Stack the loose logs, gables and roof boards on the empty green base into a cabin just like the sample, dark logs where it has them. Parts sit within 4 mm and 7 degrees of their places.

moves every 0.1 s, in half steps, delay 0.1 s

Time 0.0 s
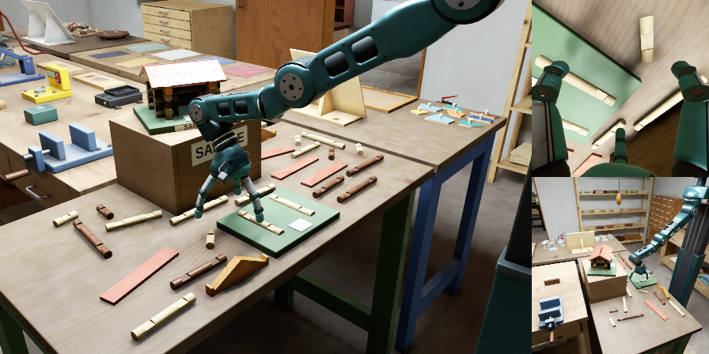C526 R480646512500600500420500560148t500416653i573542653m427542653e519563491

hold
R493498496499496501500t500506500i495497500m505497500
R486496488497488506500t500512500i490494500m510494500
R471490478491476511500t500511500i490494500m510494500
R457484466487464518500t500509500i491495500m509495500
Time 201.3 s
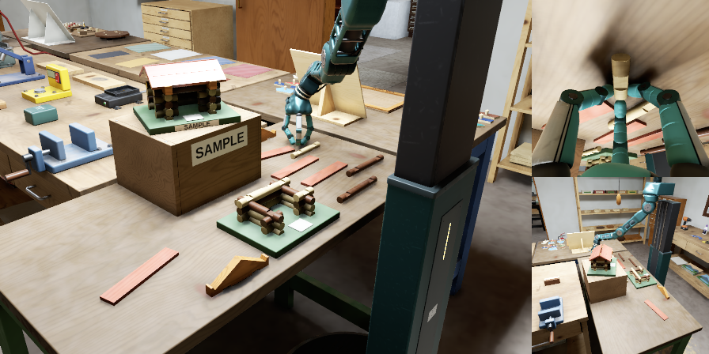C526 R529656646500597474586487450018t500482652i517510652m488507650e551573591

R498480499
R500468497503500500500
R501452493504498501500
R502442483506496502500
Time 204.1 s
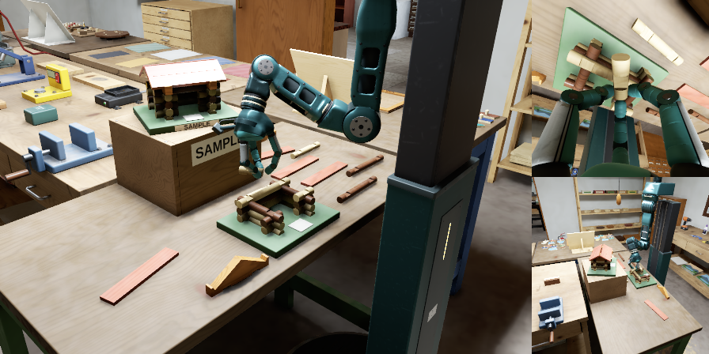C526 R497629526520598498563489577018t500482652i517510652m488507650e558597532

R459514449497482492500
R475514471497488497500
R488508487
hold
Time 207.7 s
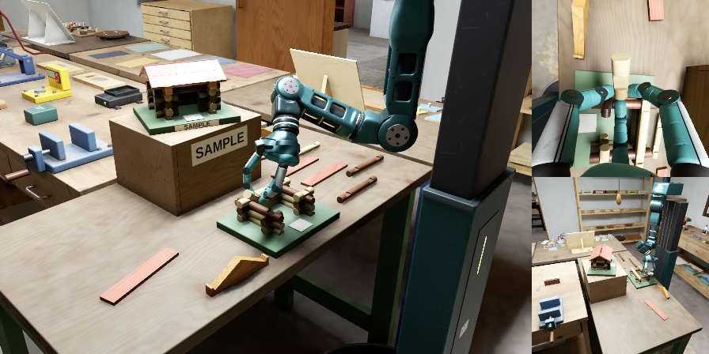C526 R498632500459589482454497589018t500482652i517510652m488507650e576597518

R492500493528436550500
R494502495535436549500
R493502496540438545500
R493500496544440541500
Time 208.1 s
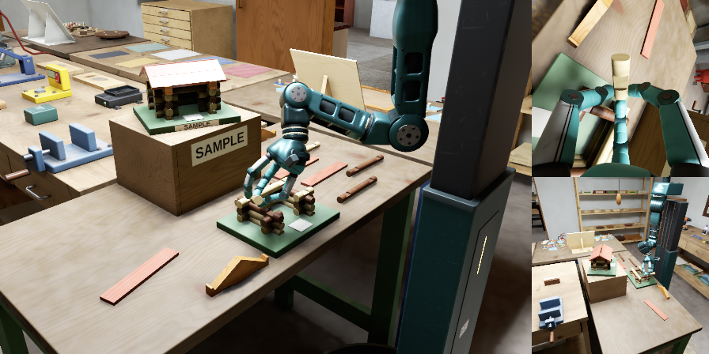C526 R495632499438575475427458554018t500482652i517510652m488507650e581597517

R494500495550440538500
R497500495553440533500
R500498494554440526500
R501498496557440520500
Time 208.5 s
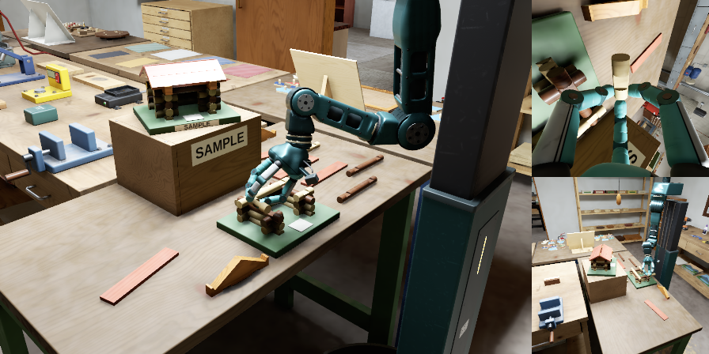C526 R494632498432567471430428498018t500482652i517510652m488507650e585596519

R501498498558440516500
R504498498557438510500
R504500498557436502500
R504500498555434497500
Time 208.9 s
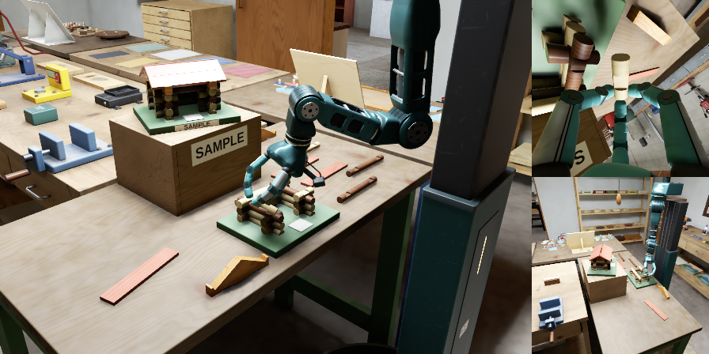C526 R495632497439573470453436440018t500482652i517510652m488507650e584597521

R507502498552434492500
R508502499549432489500
R508504499546428484500
R508508499540432482500
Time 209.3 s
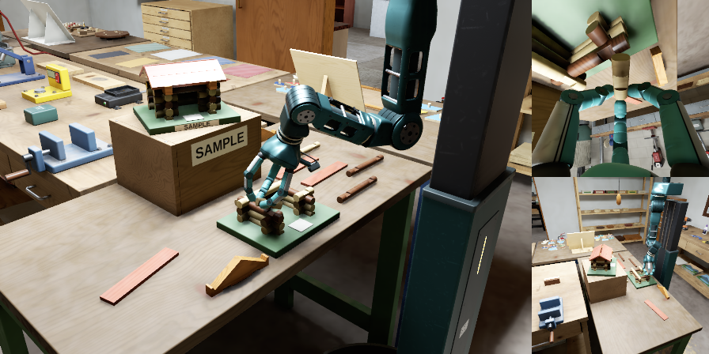C526 R497632497458587474491468406018t500482652i517510652m488507650e578597520

R507512498528442482500
R506514500519456484500
R503516500512470489500
R503514500507484492500
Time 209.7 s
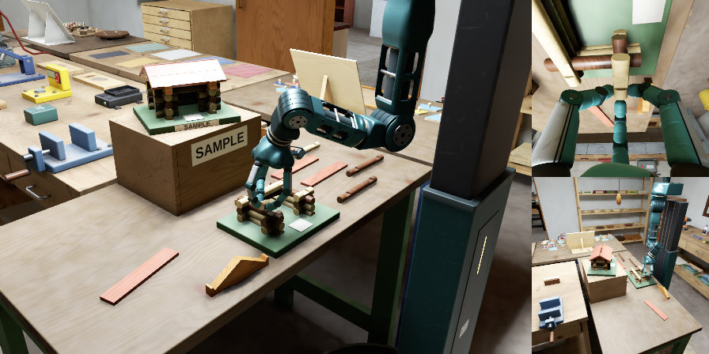C526 R499635497479596480527486405018t500482652i517510652m488507650e573597518

R503508500
hold
R500500500500500500500
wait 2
R500508503503502497500
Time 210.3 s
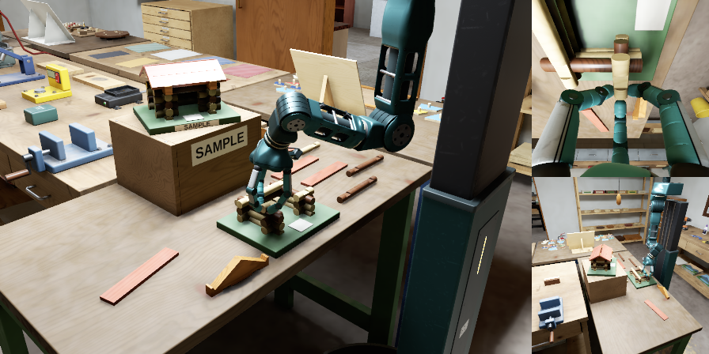C526 R499637497483597481531487406018t500482652i517510652m488507650e572597518

R502516504505504497500
R502514501504504498500
R500510500501502498500
R500508500
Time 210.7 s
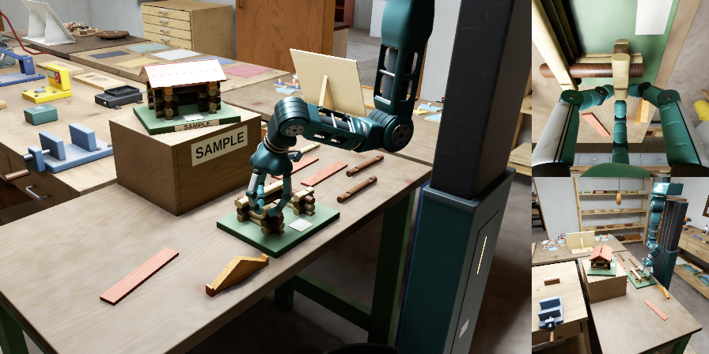C526 R499639498484597484529489405018t500482652i517510652m488507650e572597518

hold
R501502498
hold
R498500499
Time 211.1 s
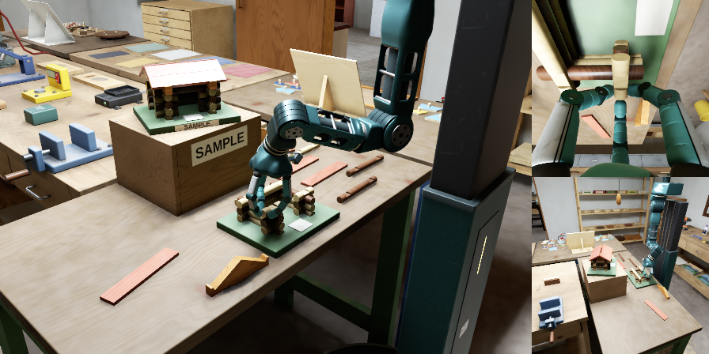C526 R500640497484597484528489405018t500482652i517510652m488507650e572597517

R496500502
R499500504
R502500504
R504500501
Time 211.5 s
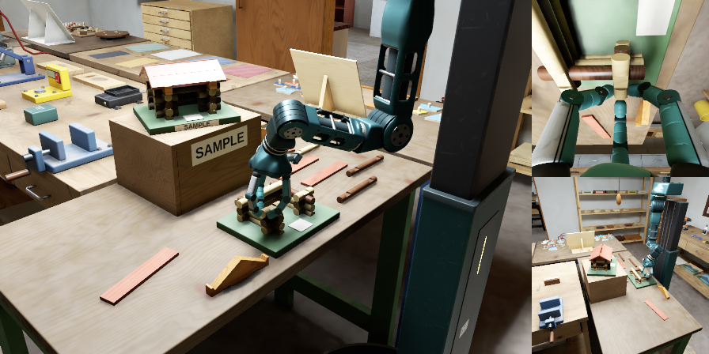C526 R499640498484597484528489405018t500482652i517510652m488507650e572597517

R504502498
R503504497500498500500
R501506498
hold
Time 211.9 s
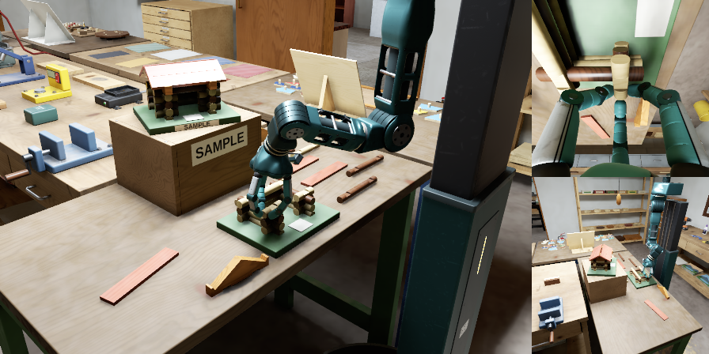C526 R500641497484597484529489405018t500482652i517510652m488507650e572597518

R500502500
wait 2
Rt500502499i497498499
Rt500501500i499500500
Rt500499500i501500500m499501500
Rt500498500i501501500m498501500
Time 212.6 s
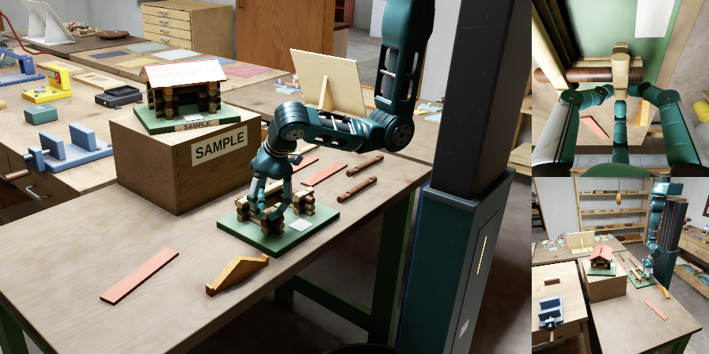C526 R500641497484597484529489405018t500481652i517510652m488507650e572597518

Rt500498499i502501499m497502500
Rt500498499
Rt500498500
Ri501500501m496502502
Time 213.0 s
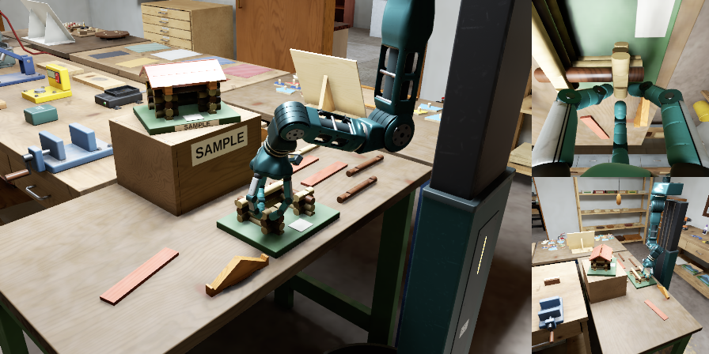C526 R500641497484597484529489405024t500479652i519511651m486508650e572597518

R500498500t500495501i503502501m493504502
R498492499m493504502
R497484497
R498476499
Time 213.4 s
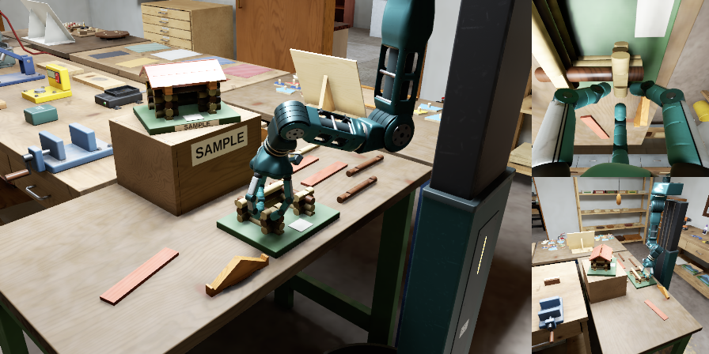C526 R500641497484597484529489405032t500475653i522512652m480512652e572597518

R502470513
R508460536501502498500
R518462568501506496500t500497500i503502500m496502500
R524470598502510494500
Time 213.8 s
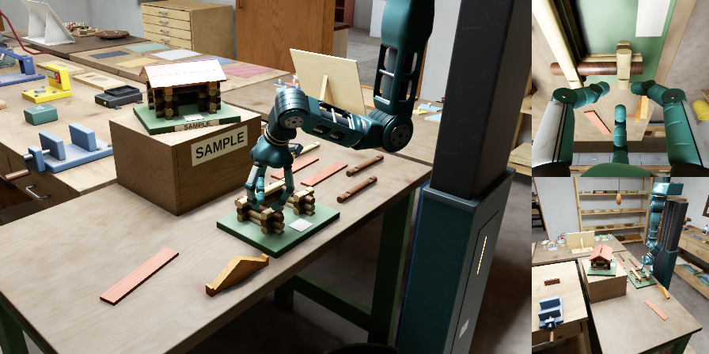C526 R500634501485598484529489405035t500474653i522513652m478513652e572597518

R531482617502514494500
R532488625502514494500
R532494628505514494500
R532498625505514494500
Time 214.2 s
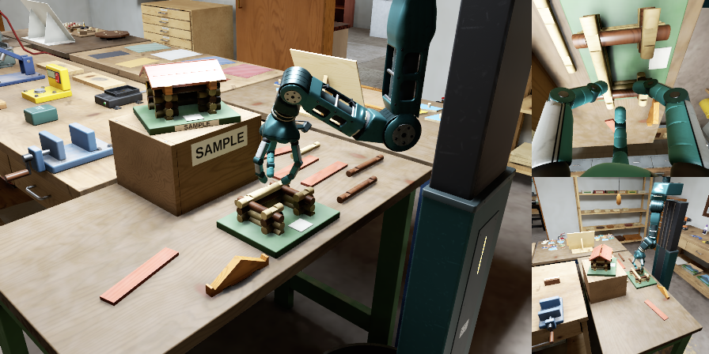C526 R506629524487598486520488403042t500471653i525515652m474515652e577597518

R532502622505512494500
R531502627505512494500
R531500630505514494500
R532500631508514494500
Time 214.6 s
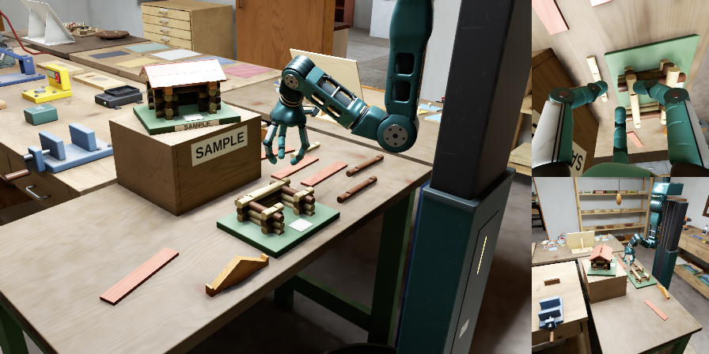C526 R513629552491599489510490401042t500471653i525515652m474515652e576597517

R532502634508514494500
R532500634505514494500
R532500634505514494500
R534502635508514494500
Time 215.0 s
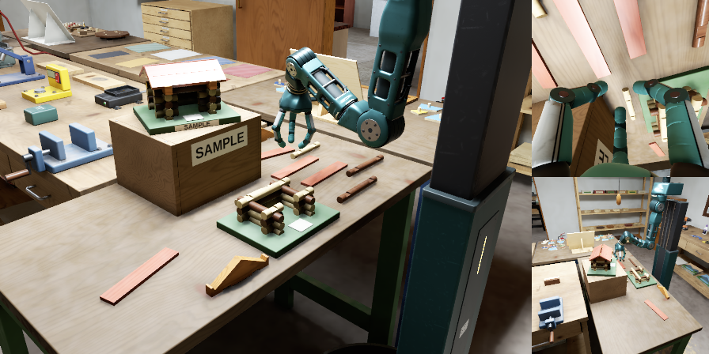C526 R521629580494599492499492400042t500471653i525515652m474515652e567597524

R532506634508514494500
R531510632507514495500
R531524630507514495500
R530540624507514495500
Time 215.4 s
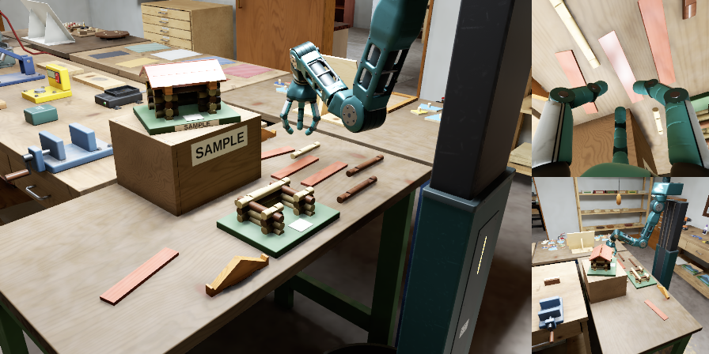C526 R529631612497600496487496401042t500471653i525515652m474515652e559592544

R526552602507512495500
R515560568505508497500
R507556538
R501544517
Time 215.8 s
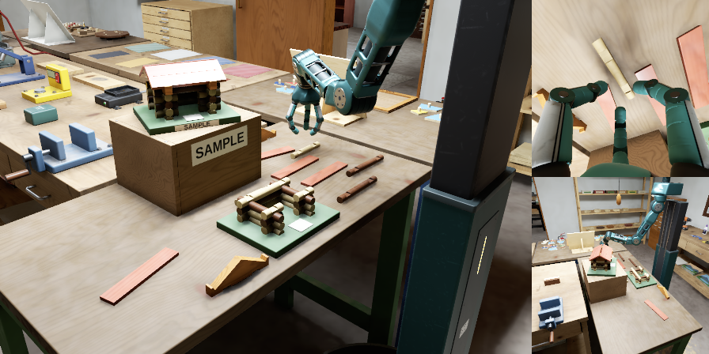C526 R534641630500600498480499402043t500471653i525515652m474515652e557588554

R499528504
R499512502
hold
hold
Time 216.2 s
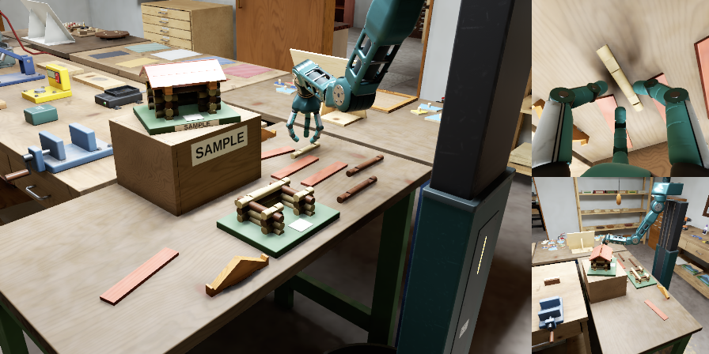C526 R534647633500600500480500402043t500471653i525515652m474515652e557587555

hold
R497518497
R495536496
R497542497
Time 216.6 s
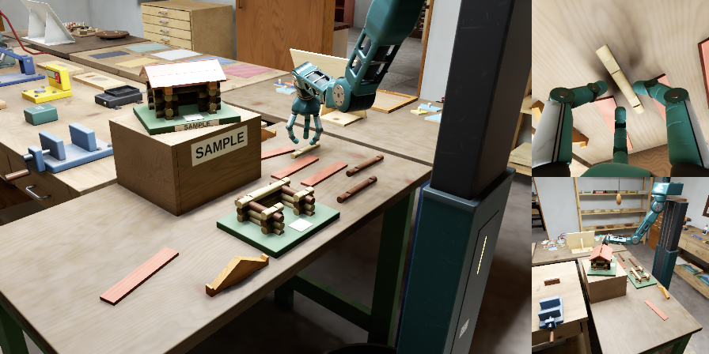C526 R534650633500600500480500402043t500471653i525515652m474515652e557587555

R497536500
R500524500
R500514500t500503500i498499500m502499500
Rt500509500i493496500m507496500
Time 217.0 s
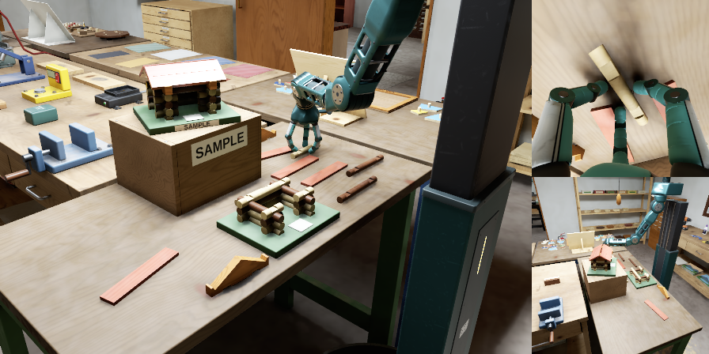C526 R534657632500600500480500402042t500471653i525515652m474515652e556587556

Rt500504500i498499500m503499500
R500500500t500505498i494496498m506497498
Rt500503500i498499500m502499500
Rt500505500i496498500m503498500
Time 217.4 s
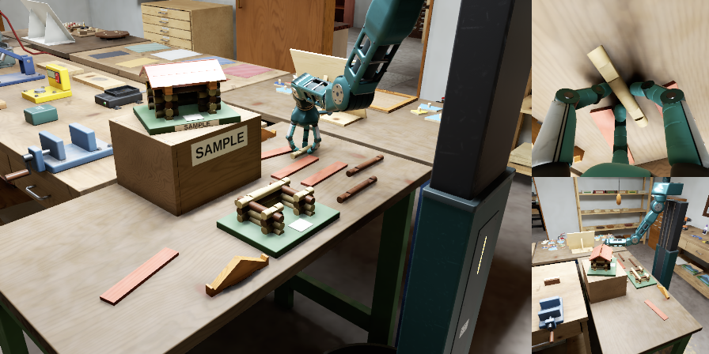C526 R534657632500600500480500402030t500478652i521512652m480512652e556587556

Rt500498501i501501501
Rm504498500
Rt500503499i496498499m501499500
Rt500508498i492496497m504497498
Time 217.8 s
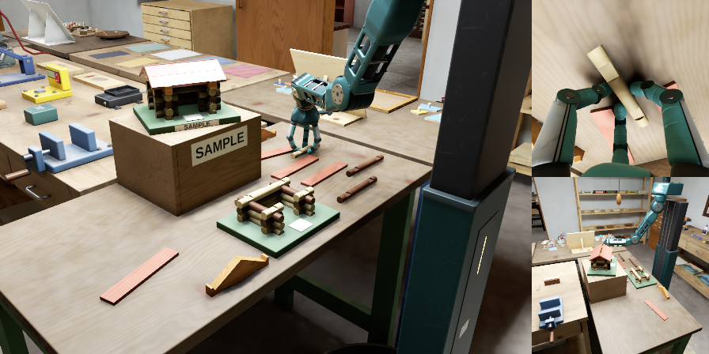C526 R534657632500600500480500402029t500477653i521512653m482510652e556587556

hold
Rm504498498
hold
hold
R500490500
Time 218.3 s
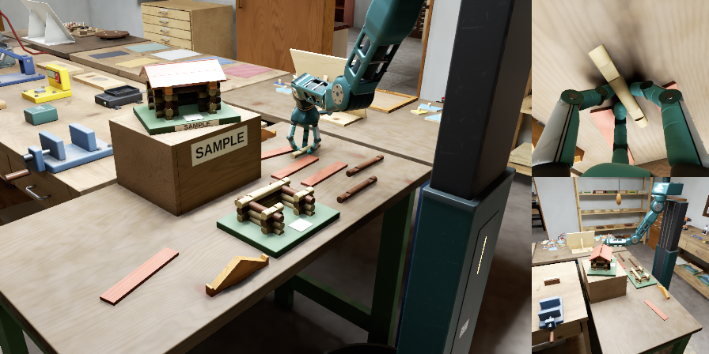C526 R534657632500600500480500402024t500482652i520512653m483510651e556587556

R498476499
R498458496500498500500
R496442489500496500500
R491430471500490500500
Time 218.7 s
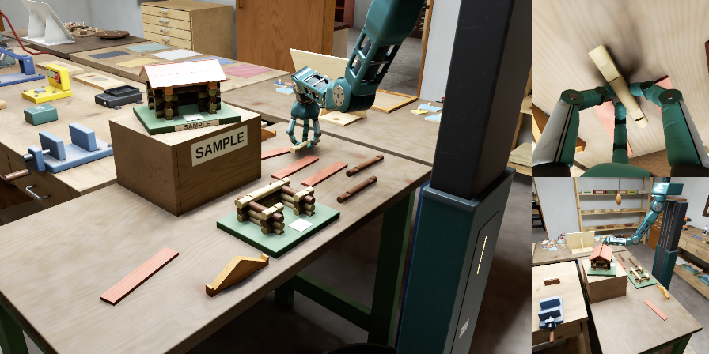C526 R533649632500600500481500402024t500482652i520512653m483510651e557588554

R485426447500482500500
R476434421498472499500
R470448400498464499500i492496497m503500499
R466464383498460499500i492496497m503500499
